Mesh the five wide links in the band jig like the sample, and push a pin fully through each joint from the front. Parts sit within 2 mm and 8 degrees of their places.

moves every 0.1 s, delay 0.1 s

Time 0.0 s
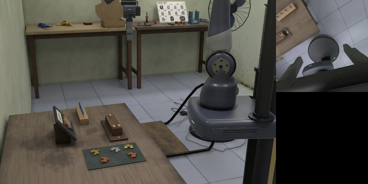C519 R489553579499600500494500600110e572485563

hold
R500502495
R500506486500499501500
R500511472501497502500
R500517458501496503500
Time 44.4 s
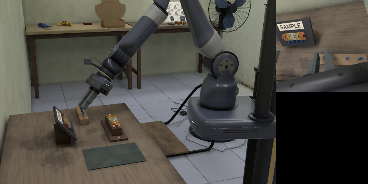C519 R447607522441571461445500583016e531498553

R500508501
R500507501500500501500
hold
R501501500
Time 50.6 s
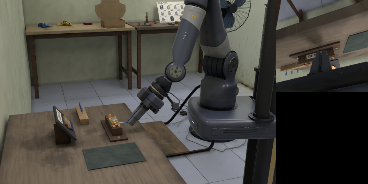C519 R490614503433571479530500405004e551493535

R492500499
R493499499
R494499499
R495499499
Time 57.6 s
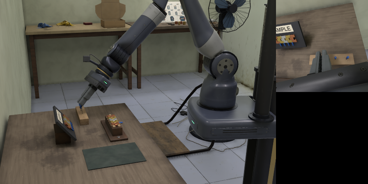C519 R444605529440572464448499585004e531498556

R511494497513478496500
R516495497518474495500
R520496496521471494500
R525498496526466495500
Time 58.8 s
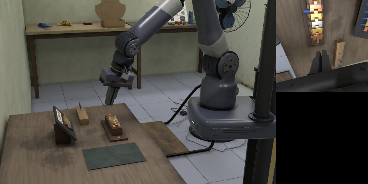C519 R474604522462592513428479433004e549491544

R524504489518459513500
R522505489514463512500
R519505489510468511500
R516505490507471509500
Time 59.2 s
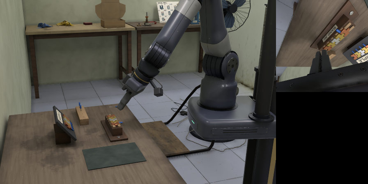C519 R483606517442581507473489404004e555490543

R514506490506473507500
R512506491505476506500
R512506491504477506500
R512508491503479505500
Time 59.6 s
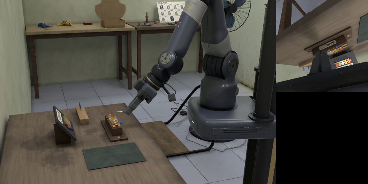C519 R488609512434574490511497401004e556489542

R509513491502486503500
R505514492501492501500
R501508495
hold
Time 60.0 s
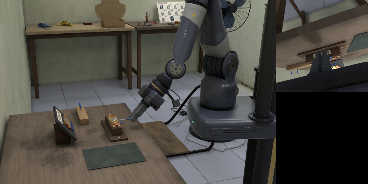C519 R492614508434573480530500405004e551492538

R499499501
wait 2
R499500500
R499500499
R498500499
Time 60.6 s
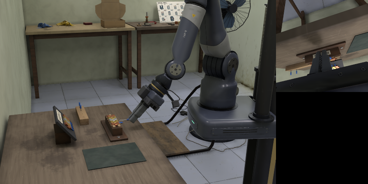C519 R491614508434573480530500405004e551492538

R497499499
R496499499
R496499499
hold
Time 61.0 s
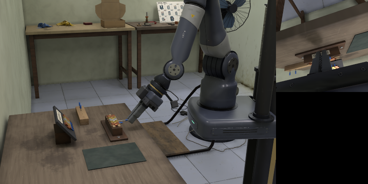C519 R490614507434573480530500405004e550492538

hold
R500500501
hold
hold
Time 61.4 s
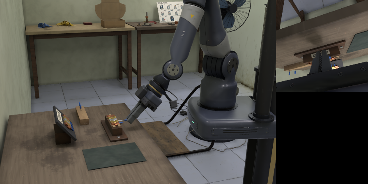C519 R489614507434573480530500405004e550492538

R497499500
R493499498
R491500498
R492500499
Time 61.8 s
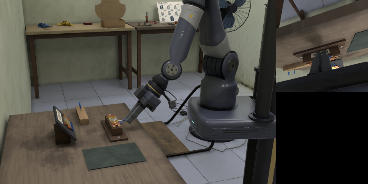C519 R487614507434573480530500405004e549493537

R493499499
R494499499
R495499499
R496499499
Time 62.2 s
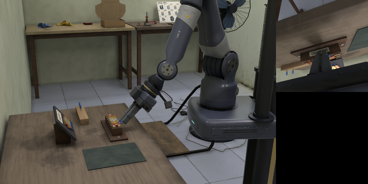C519 R484614506434573480530500405004e548493537

R497500500
hold
hold
R499499502
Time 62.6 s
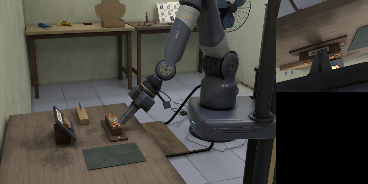C519 R483614506434573480530500405004e547493537

R498499503499500501510
R498499502499500501508
R499500501500500500500
hold
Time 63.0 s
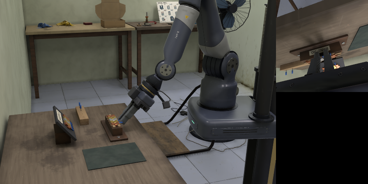C519 R483614506434572479530500405012e547493538

R501499501
R501496501
R500493500
R501488501
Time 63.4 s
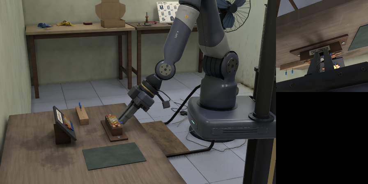C519 R483613506434572479530500405012e548493539

R502485502
R498483504498502500500
R492483507495507499500
R485485511486519496500
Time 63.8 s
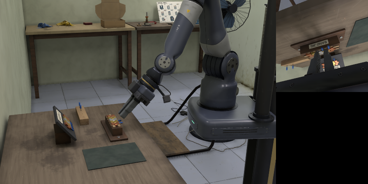C519 R483608507434572479529499404012e553490542

R482488514477532494500
R481491515472538493500
R480493515470539494504
R481495515470539495500
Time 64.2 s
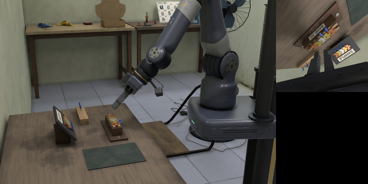C519 R475602512432572485488468406012e554489546

R481495515470539495500
R481496515470538496500
R481497515470538497500
R481498515469538498500
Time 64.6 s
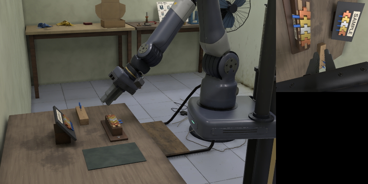C519 R467600519431571492440436451016e551490547

R482498515469538498500
R481498515469538498500
R481499515468539499500
R481500515468539500500
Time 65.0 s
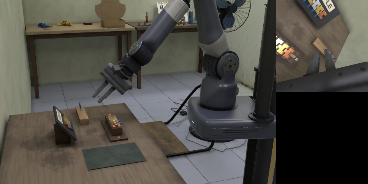C519 R458599526430571499432434531016e546492547

R482501514468537501500
R482501515468538501500
R482503515468537502500
R481504514468537503500
